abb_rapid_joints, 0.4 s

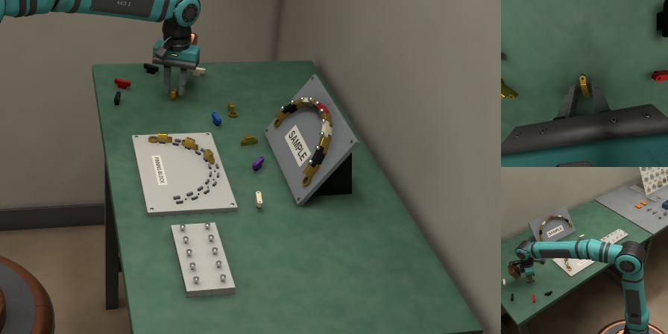R joints -46 7 101 0 72 -38, 516 472 26, 0 0 -100, -100 10 0, 26. Camera 738 -1436 1027, 0 84 -54, 99 6 9
MoveAbsJ [-46.0,6.9,100.6,0.0,72.4,-38.4], vmax, fine, tool0;
g_MoveTo 26.2;

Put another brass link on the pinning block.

MoveAbsJ [-46.0,7.0,101.0,0.0,71.9,-38.8], vmax, fine, tool0;
